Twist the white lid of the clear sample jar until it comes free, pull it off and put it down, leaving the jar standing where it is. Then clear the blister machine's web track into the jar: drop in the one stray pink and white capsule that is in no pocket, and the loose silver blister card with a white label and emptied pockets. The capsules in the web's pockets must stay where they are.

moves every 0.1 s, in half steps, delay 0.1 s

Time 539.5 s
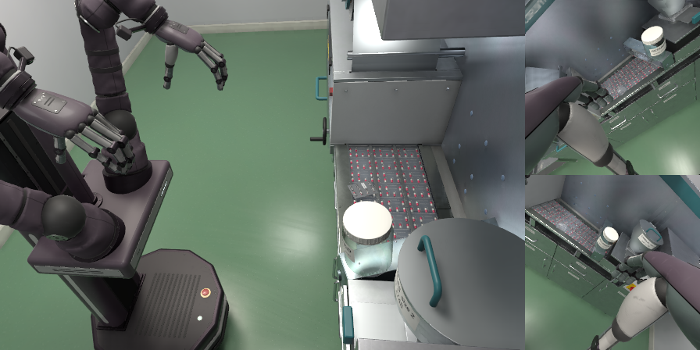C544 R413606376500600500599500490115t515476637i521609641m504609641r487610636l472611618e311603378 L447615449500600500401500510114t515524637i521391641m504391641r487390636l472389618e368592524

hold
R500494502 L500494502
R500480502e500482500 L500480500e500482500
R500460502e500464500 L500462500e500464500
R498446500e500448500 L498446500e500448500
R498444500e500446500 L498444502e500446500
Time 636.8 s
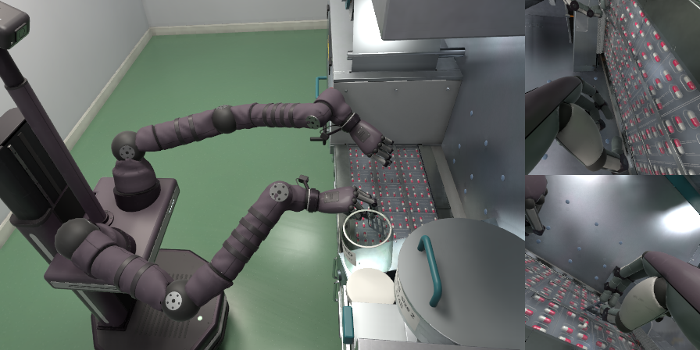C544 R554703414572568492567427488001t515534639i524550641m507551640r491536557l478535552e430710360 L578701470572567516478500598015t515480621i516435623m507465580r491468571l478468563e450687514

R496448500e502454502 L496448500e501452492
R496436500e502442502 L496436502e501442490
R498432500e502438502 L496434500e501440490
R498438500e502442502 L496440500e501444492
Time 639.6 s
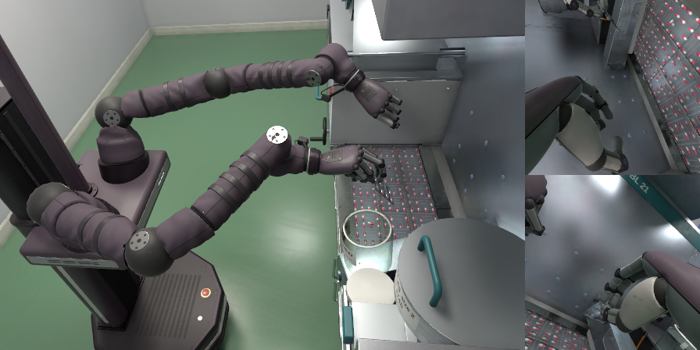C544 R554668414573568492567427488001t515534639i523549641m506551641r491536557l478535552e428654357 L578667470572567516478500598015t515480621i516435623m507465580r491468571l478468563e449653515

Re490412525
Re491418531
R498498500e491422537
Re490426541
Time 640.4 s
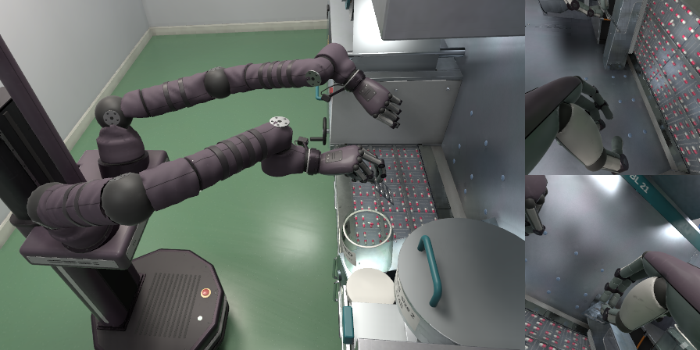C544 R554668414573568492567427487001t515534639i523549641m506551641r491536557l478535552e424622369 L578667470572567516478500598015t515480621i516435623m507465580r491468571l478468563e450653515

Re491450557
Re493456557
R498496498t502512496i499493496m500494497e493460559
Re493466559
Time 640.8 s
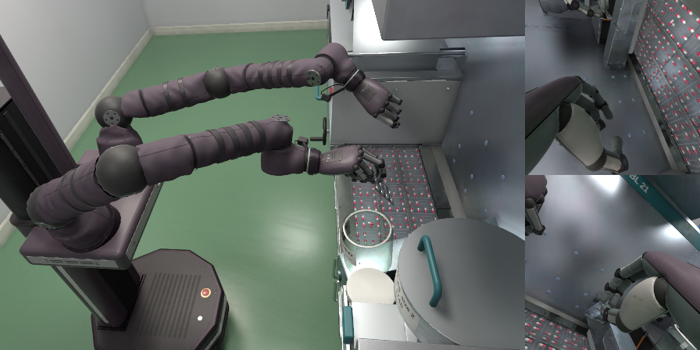C544 R554668414573568492567427487001t515534639i523549641m506551641r491536557l478535552e422614379 L578667470572567516478500598015t515480621i516435623m507465580r491468571l478468563e450653515

Re493468561
Re493472561
Re494476563
Re494480563
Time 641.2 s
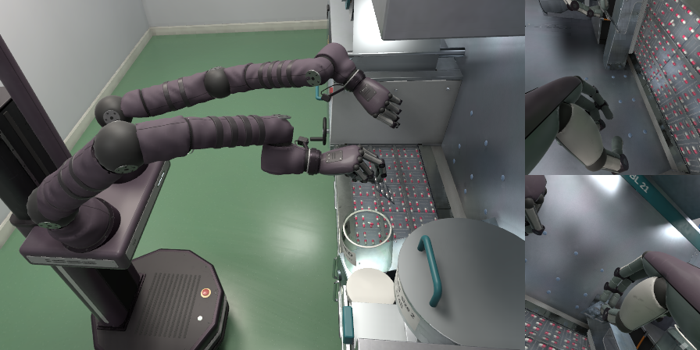C544 R554668414573568492567427488001t515534639i524549640m506551641r491536557l478535552e421609387 L578667470572567516478500598015t515480621i516435623m507465580r491468571l478468563e450653515

Re494484565
Re494488567
Re494490567
Re494494569
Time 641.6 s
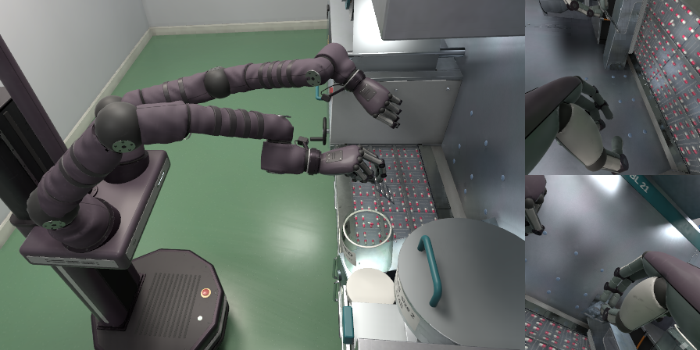C544 R554668414573568492567427488001t515534639i524549640m506551641r491536557l478535552e419605400 L578667470572567516478500598015t515480621i516435623m507465580r491468571l478468563e450653515

R492494499e492492563 L493498495t500498500i500501500
R471484494498498504500e477478536 L484508479500506500500i500503499m500500498r500500498l500500499
R447474491499496510500 L472518460500514502500t500496500i500504500m500500499r500500499
R418460485497492516500 L458532437500524504500t500499500i500502499
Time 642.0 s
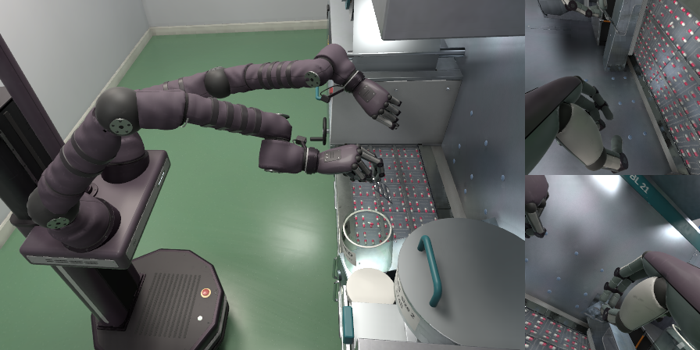C544 R551667414572569492568428488001t515534639i524549640m506551641r491536557l478535552e417603408 L577668468572567515480500598013t516479621i516437622m507465579r491468570l478468563e449653515

R398452483498490520500 L449538418501530506500i500500501m500500501r500500501e500528502
R386446480498488522500 L444546409501532506500t500499500i500502499m500499500r500500499e504536496
R390450480498490522500 L446546410501532506500t500501500i500500501m500500501r500500501l500500501
R414460482498492520500 L458538431500524504500t500498500i500503499m500500499r500500499l500500499
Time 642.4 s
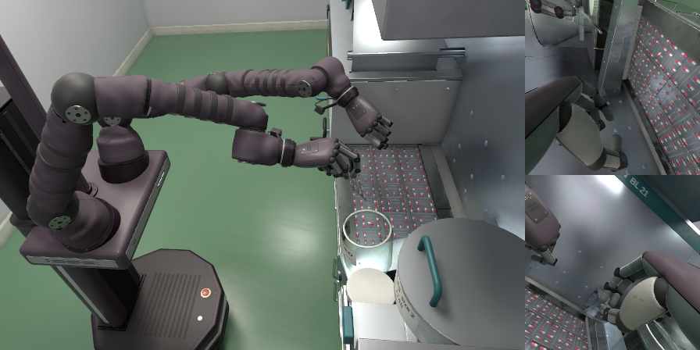C544 R532658411563578496577437494001t515534639i524549640m506551641r491536557l478535552e398588401 L568676452572570501499499600010t516477621i516439622m507465579r491468569l478468562e450659517

R440474485497494514500 L472528452500518504500t501500500i500501500m500500501r500500501l500500501
R461482487499494512500 L481520470500512502500t500497500i500503499m500500499r500500499l500500499
R467486487499496510500 L486518473500510502500t500500501i500499500m500500501r500500501l500500501
R467484487499496508500 L486516473500508502500
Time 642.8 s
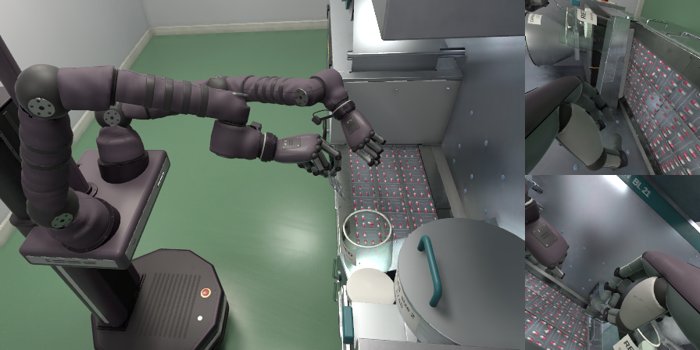C544 R523655409557582497582443497001t515534639i524549640m506551641r491536557l478535552e391584399 L564681445570571495508499600008t516476621i516440622m507465579r491468569l478468562e450661516

R465490487499496510500t503511496 L486516473500508502500t500501500
R467490487499496510500e476494572 L486516475500508502500
R472492482501494510500e485504622 L486518475500508502500
R474478482e489514644 L488518477500508502500i500501500
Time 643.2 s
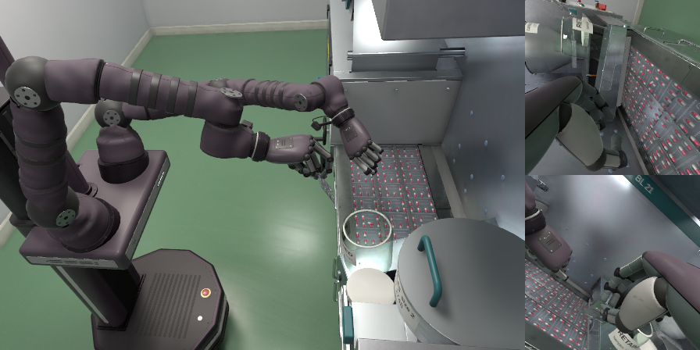C544 R517654406552585498585448500001t516534639i524549640m506550640r491536557l478535552e385582409 L562684439569572492513499599010t516477622i516439622m507465580r491468570l478468563e450662514

R474474476499496506500e490516613 L488520477500508500500
R472472474499496506500e490512569 L490520475500506500500
R471480470499496508500e493506533 L488520473500506500500
R473486470499496510500e496504518 L490520473500506502500
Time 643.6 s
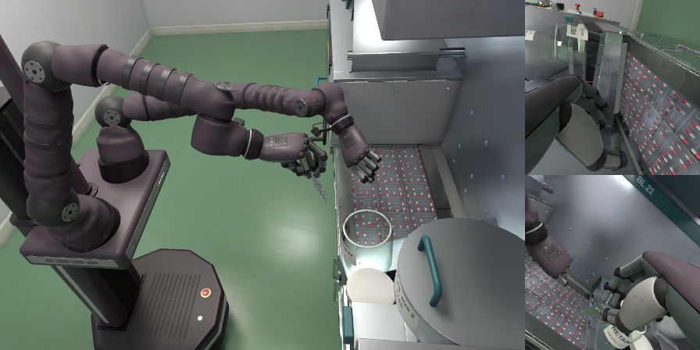C544 R513650403549587500587451503001t516534639i524549640m506550640r491536557l478535552e382584424 L560688435568572489517499598009t516477622i516440623m507465580r491468570l478468563e451665512

R473486468499496510500e497502512 L490522473500508502500
R467480447497492516500e504502502 L488544459500510502500
R461472417496490522500 L487566441500514502500
R462470389496486528500 L488584429500516502500
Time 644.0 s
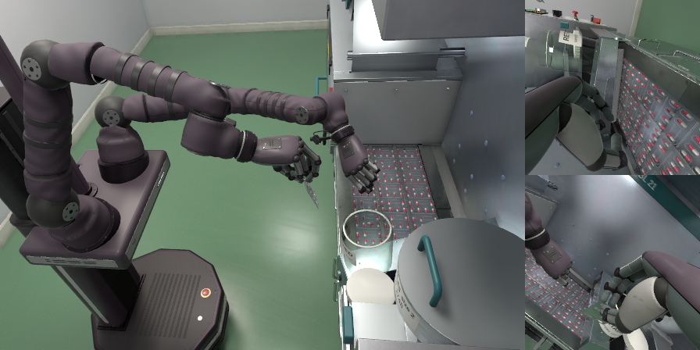C544 R507647394541591500591459508001t516534639i524549640m506550640r491536557l478535552e381584424 L559695428567573485523499597009t516477622i516440623m507465580r491468570l478468563e451668508

R471472374497486530500 L492586428500516502500e501536426
R480476369497486530500 L493574442500512502500
R488478369496486528500 L494556456500508502500
R491478370498486526500 L496530476
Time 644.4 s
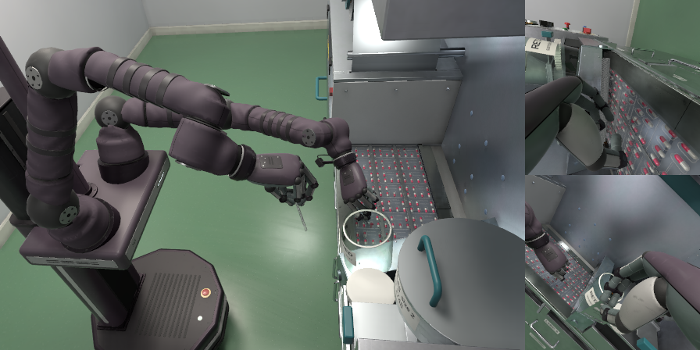C544 R503643375526597501595475515001t516534639i524549640m506550640r491536557l478535552e387584417 L558708418564574480530499595009t516477622i516440623m507465580r491468570l478468563e451672499

R491478372498486526500
R491480374496486526500 L496502498
R492482382496488524500t502511497m499494496 L496498500
R491486402498490520500
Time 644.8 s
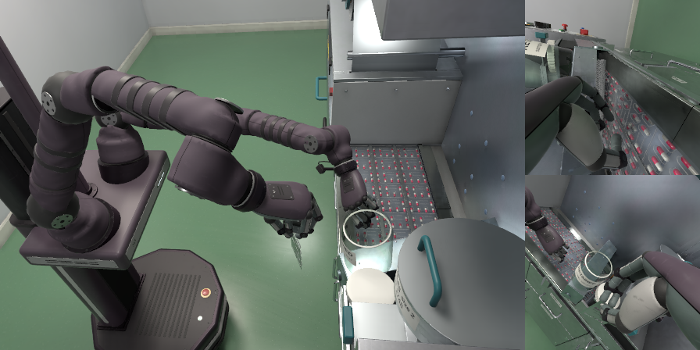C544 R501640350507600500597493525001t516534639i524549640m506550640r491536557l478535552e403591397 L557711416564574479531499595009t516477622i516440623m507465580r491468570l478468563e451673495

R493490426499492514500
R494492456499496508500
hold
hold
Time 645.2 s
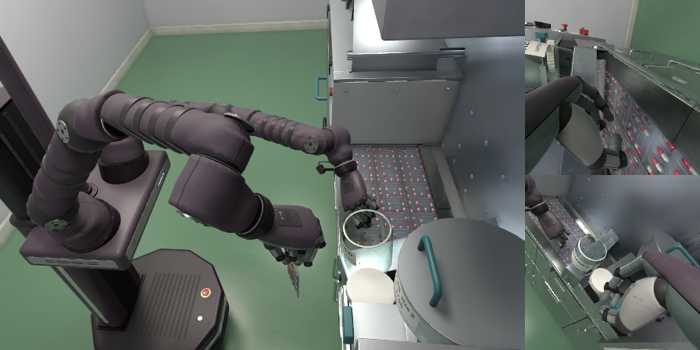C544 R500639340501600500596499528001t516534639i524549640m506550639r491536557l478535552e409597388 L558711415564574479531499595009t516477622i516440623m507465580r491468570l478468563e451673495

R498498502500500500500t501512497m500495498
hold
hold
L502510498
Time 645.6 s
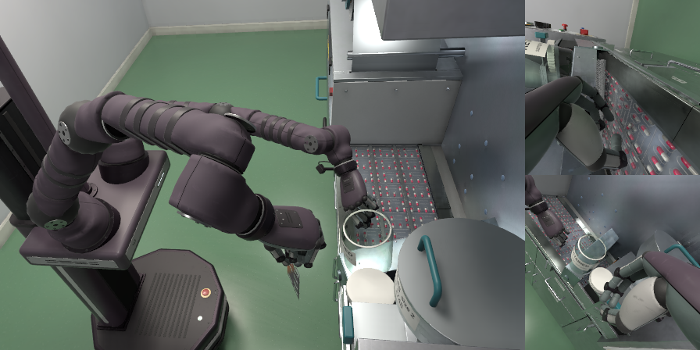C544 R500639340500600500596500528001t515534639i524549640m506550640r491536557l478535552e409597388 L558711416564574479531499595009t516477622i516440623m507465580r491468570l478468563e451673495

R496498504 L506520495
L507526493
L504524498
L500514498
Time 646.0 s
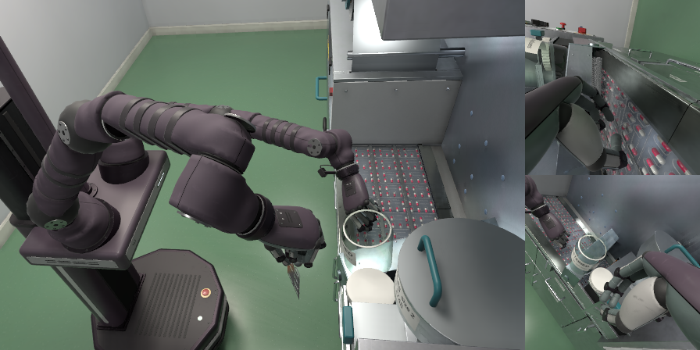C544 R500639340500600500596500528001t515534639i524549640m506550640r491536557l478535552e409597388 L559715415564574479531499595009t516477622i516440623m507465580r491468570l478468563e451673492

hold
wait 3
L496500502
L496504502
L496506502
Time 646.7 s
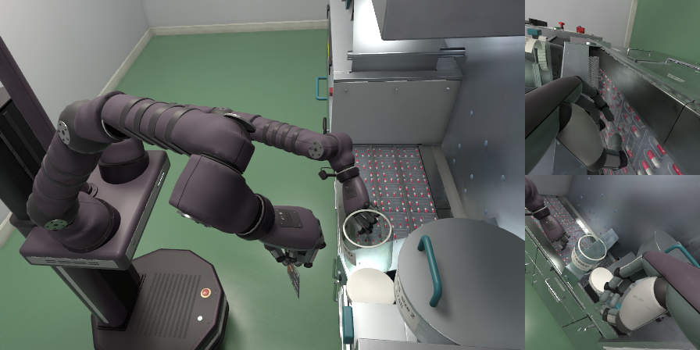C544 R500639340500600500596500528001t515534639i524549640m506550640r491536557l478535552e409597388 L559716414564574479531499595009t516477622i516440623m507465580r491468570l478468563e451674490

L496506502
L496506502
L496506502
L496506502
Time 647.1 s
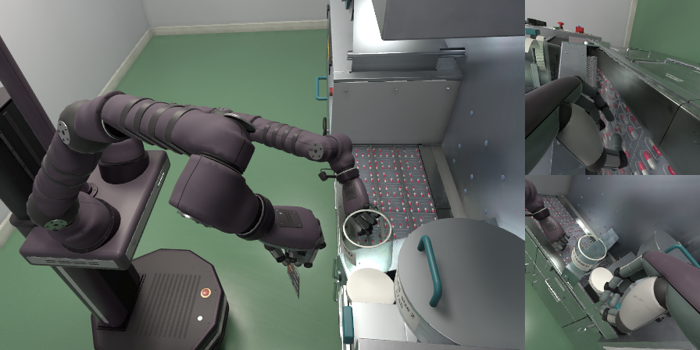C544 R500639340500600500596500528001t515534639i524549640m506550640r491536557l478535552e409597388 L559718414564574479531499595009t516477621i516440623m507465580r491468570l478468563e451674490

L496508502
L496498502
hold
Lt501500501
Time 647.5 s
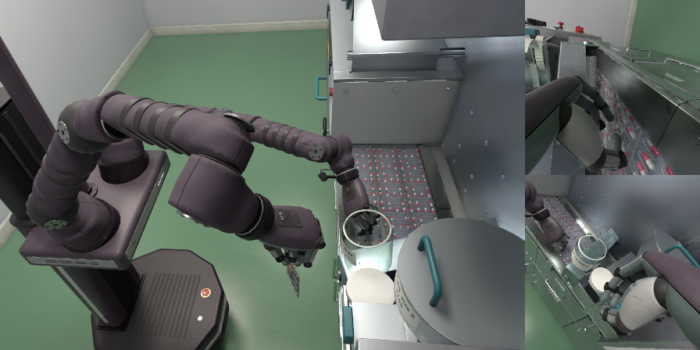C544 R500639340500600500596499528001t515534639i524549640m506550640r491536557l478535552e409597388 L559718414564574479531499595009t515476621i516440622m507465580r491468570l478468563e451674490

Li500500501
hold
hold
Lt502500500
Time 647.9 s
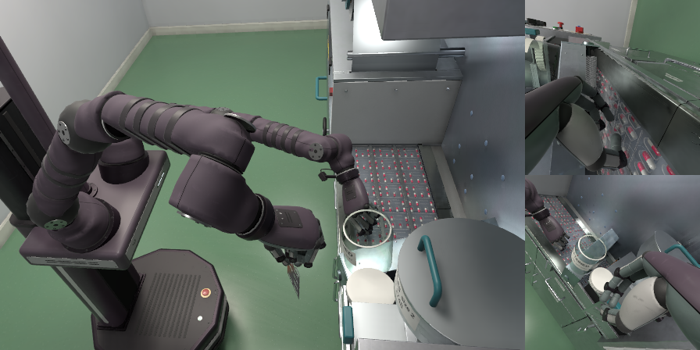C544 R500639340500600500596500528001t515534639i524549640m506550640r491536557l478535552e409597388 L559718414564574479531499595009t515476622i516440623m507465580r491468570l478468563e451674490

hold
hold
hold
Lt501501500i500500499
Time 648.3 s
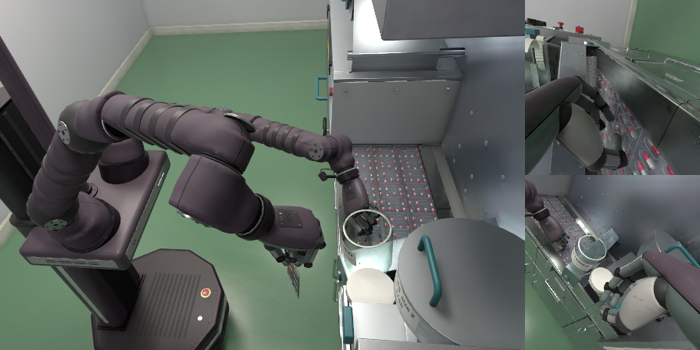C544 R500639340500600500596500528001t515534639i524549640m506550640r491536557l478535552e409597388 L559718414564574479531499595009t516476622i516439623m507465580r491468570l478468563e451674490

hold
Lt501501501
hold
hold
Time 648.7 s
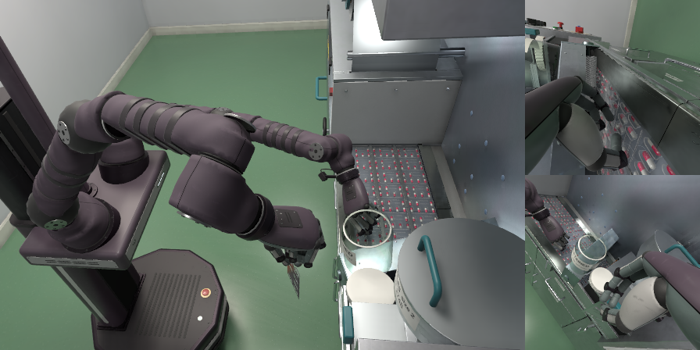C544 R500639340500600500596500528001t515534639i524549640m506550640r491536557l478535552e409597388 L559718414564574479531499595010t516477621i516439622m507465580r491468570l478468563e451674490

hold
hold
hold
hold
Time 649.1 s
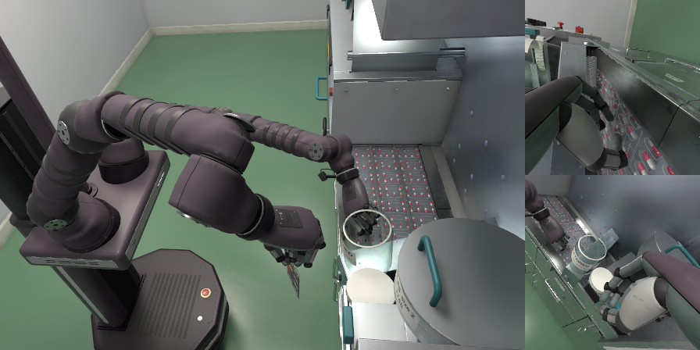C544 R500639340500600500596499528001t515534639i524549640m506550640r491536557l478535552e409597388 L559718414564574479531499595010t516477622i516439622m507465580r491468570l478468563e451674490

hold
hold
hold
hold
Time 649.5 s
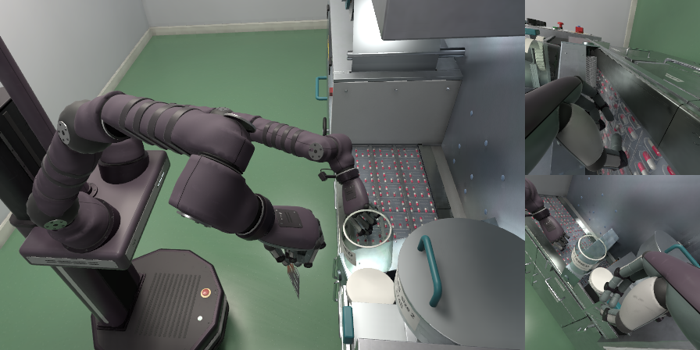C544 R500639340500600500596500528001t515534639i524549640m506550640r491536557l478535552e409597388 L559718414564574479531499595010t516477622i516439622m507465580r491468570l478468563e451674490

hold
hold
hold
hold
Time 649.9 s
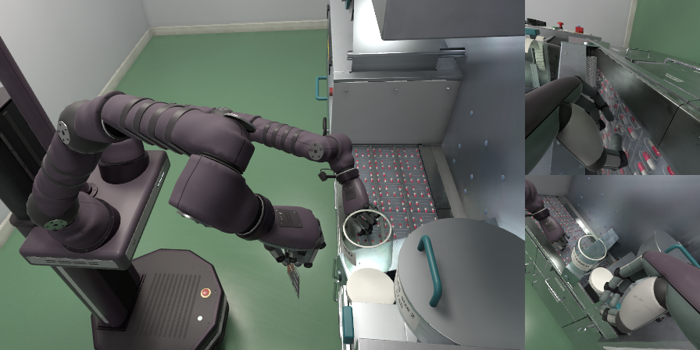C544 R500639340500600500596500528001t515534639i524549640m506550640r491536557l478535552e409597388 L559718414564574479531499595010t516477622i516439622m507465580r491468570l478468563e451674490

hold
hold
hold
hold
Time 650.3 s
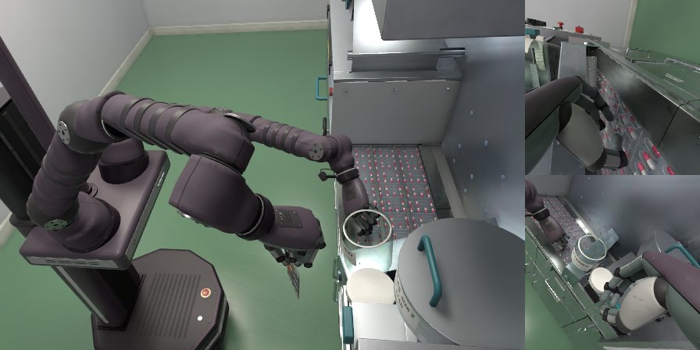C544 R500639340500600500596500528001t515534639i524549640m506550640r491536557l478535552e409597388 L559718414564574479531499595010t516477622i516439622m507465580r491468570l478468563e451674490

hold
hold
hold
hold
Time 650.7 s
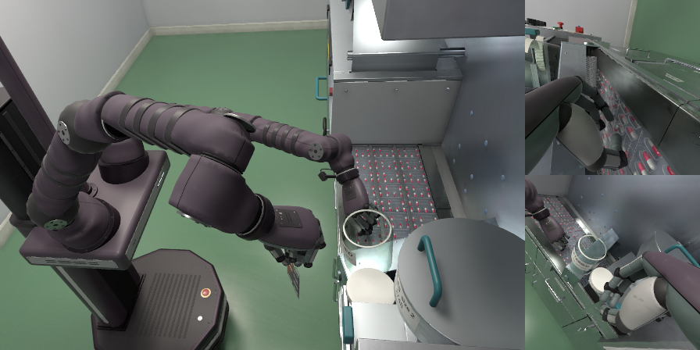C544 R500639340500600500596500528001t515534639i524549640m506550640r491536557l478535552e409597388 L559718414564574479531499595010t516477622i516439622m507465580r491468570l478468563e451674490

hold
hold
Lt501501500
hold
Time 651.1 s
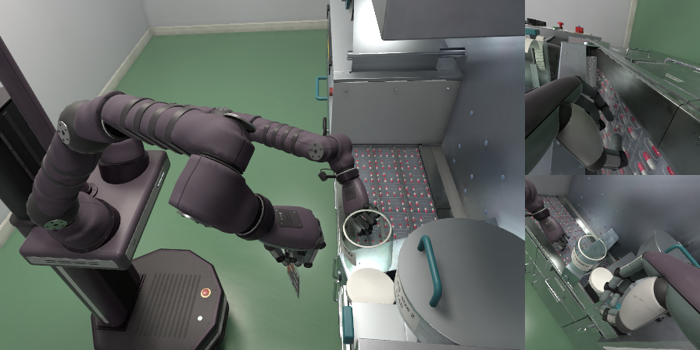C544 R500639340500600500596500528001t515534639i524549640m506550640r491536557l478535552e409597388 L559718414564574479531499595010t516477622i516439622m507465580r491468570l478468563e451674490

hold
hold
hold
hold
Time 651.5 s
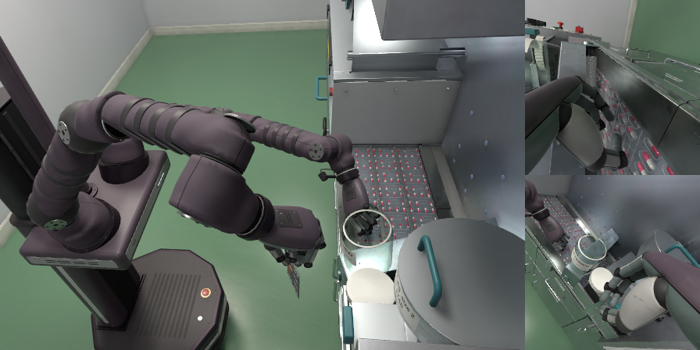C544 R500639340500600500596500528001t515534639i524549640m506550640r491536557l478535552e409597388 L559718414564574479531499595010t516477621i516439622m507465580r491468570l478468563e451674490

hold
Lt501500501
hold
hold
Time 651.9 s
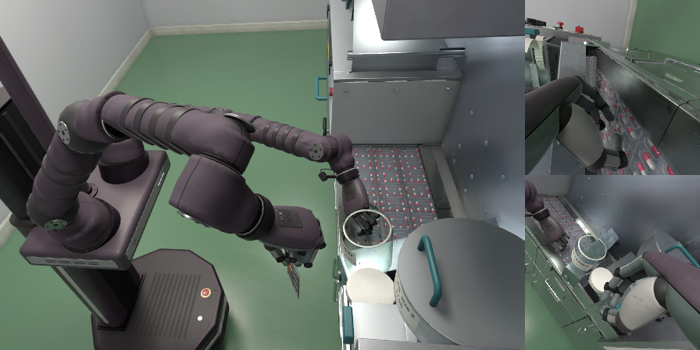C544 R500639340500600500596499528001t515534639i524549640m506550640r491536557l478535552e409597388 L559718414564574479531499595010t516477621i516439622m507465580r491468570l478468563e451674490

hold
hold
hold
hold
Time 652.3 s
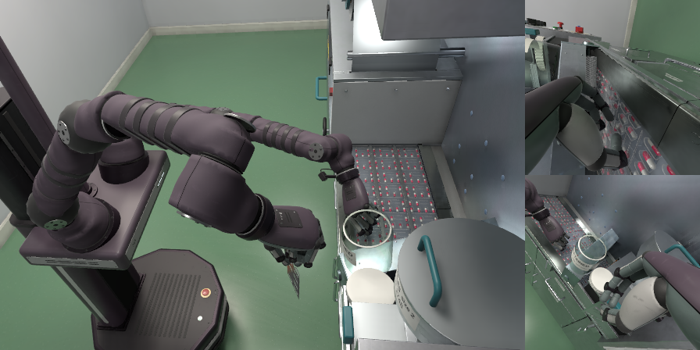C544 R500639340500600500596499528001t515534639i524549640m506550640r491536557l478535552e409597388 L559718414564574479531499595009t516476622i516439622m507465580r491468570l478468563e451674490

hold
hold
Lt501501501
hold
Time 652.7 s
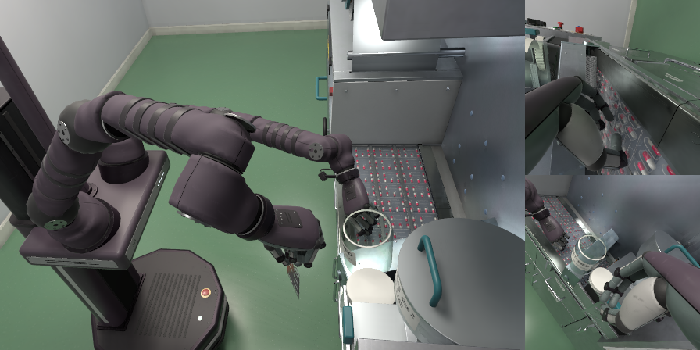C544 R500639340500600500596500528001t515534639i524549640m506550640r491536557l478535552e409597388 L559718414564574479531499595009t516476622i516439622m507465580r491468570l478468563e451674490

hold
hold
hold
hold
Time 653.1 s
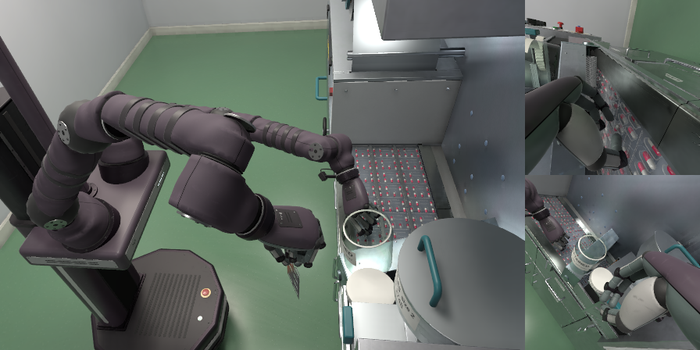C544 R500639340500600500596500528001t515534639i524549640m506550640r491536557l478535552e409597388 L559718414564574479531499595009t516476622i516439622m507465580r491468570l478468563e451674490

hold
hold
hold
hold
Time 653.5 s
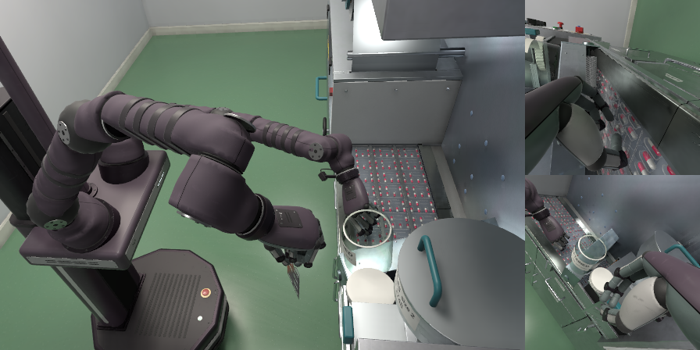C544 R500639340500600500596500528001t515534639i524549640m506550640r491536557l478535552e409597388 L559718414564574479531499595009t516476622i516439622m507465580r491468570l478468563e451674490

hold
hold
hold
hold
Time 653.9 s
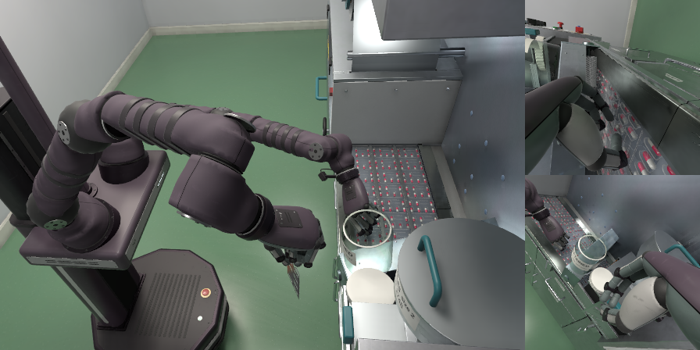C544 R500639340500600500596500528001t515534639i524549640m506550640r491536557l478535552e409597388 L559718414564574479531499595009t516476622i516439622m507465580r491468570l478468563e451674490

hold
hold
hold
hold
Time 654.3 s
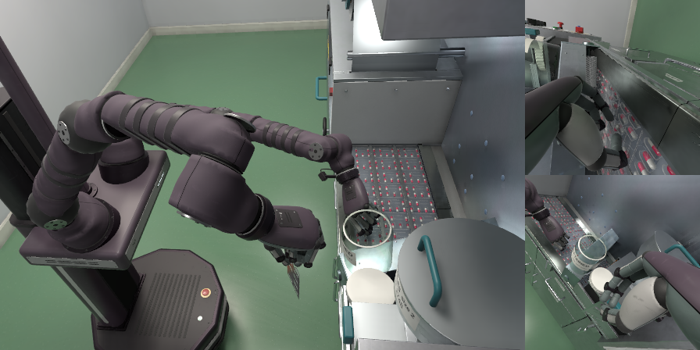C544 R500639340500600500596500528001t515534639i524549640m506550640r491536557l478535552e409597388 L559718414564574479531499595009t516476622i516439622m507465580r491468570l478468563e451674490

hold
Rt501512496i497492497m500495497
hold
hold
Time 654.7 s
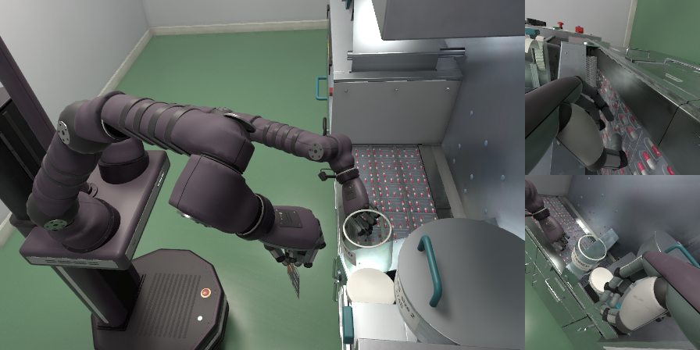C544 R500639340500600500596500528001t515534639i524549640m506550640r491536557l478535552e409597388 L559718414564574479531499595009t516476622i516439622m507465580r491468570l478468563e451674490

hold
hold
hold
Lt501501500
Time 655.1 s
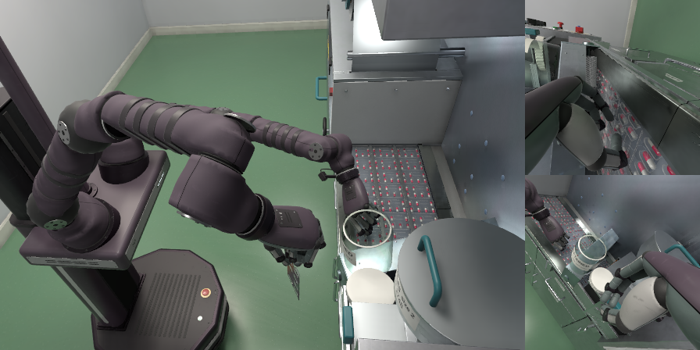C544 R500639340500600500596500528001t515534639i523549641m506550640r491536557l478535552e409597388 L559718414564574479531499595009t516476622i516439622m507465580r491468570l478468563e451674490

hold
hold
hold
Lt501501501
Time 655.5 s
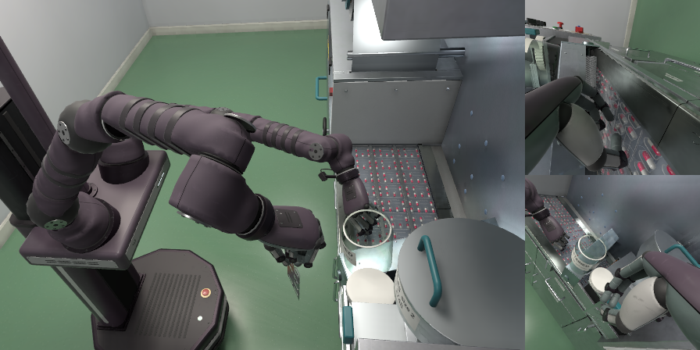C544 R500639340500600500596500528001t515534639i523549641m506550640r491536557l478535552e409597388 L559718414564574479531499595010t516477621i516439622m507465580r491468570l478468563e451674490

hold
hold
hold
hold
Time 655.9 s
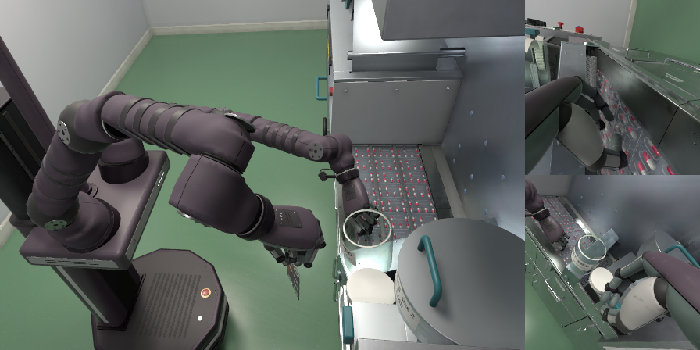C544 R500639340500600500596499528001t515534639i523549641m506550640r491536557l478535552e409597388 L559718414564574479531499595010t516477621i516439622m507465580r491468570l478468563e451674490

hold
hold
hold
hold
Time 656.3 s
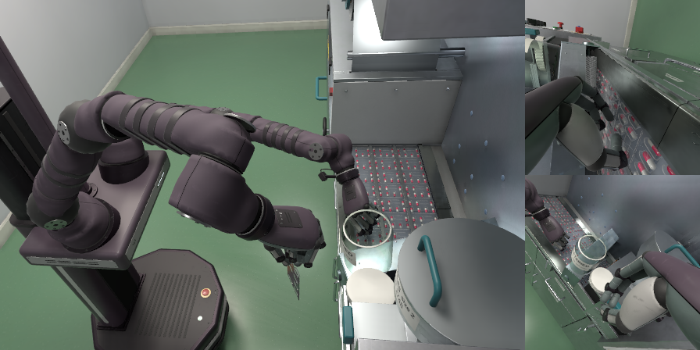C544 R500639340500600500596500528001t515534639i523549641m506550640r491536557l478535552e409597388 L559718414564574479531499595010t516477621i516439622m507465580r491468570l478468563e451674490

hold
hold
hold
hold
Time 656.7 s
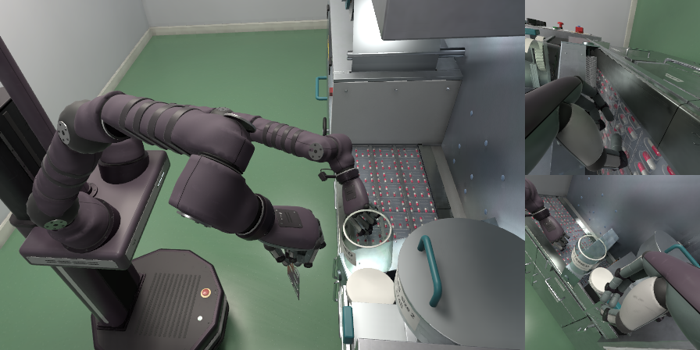C544 R500639340500600500596500528001t515534639i523549641m506550640r491536557l478535552e409597388 L559718414564574479531499595010t516477621i516439622m507465580r491468570l478468563e451674490

hold
hold
hold
hold
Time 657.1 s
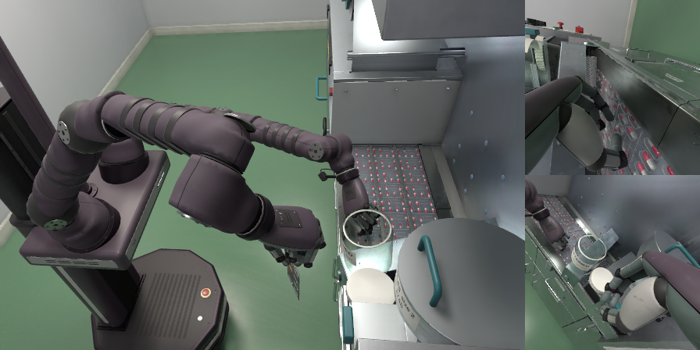C544 R500639340500600500596500528001t515534639i523549641m506550640r491536557l478535552e409597388 L559718414564574479531499595010t516477621i516439622m507465580r491468570l478468563e451674490

hold
hold
hold
hold
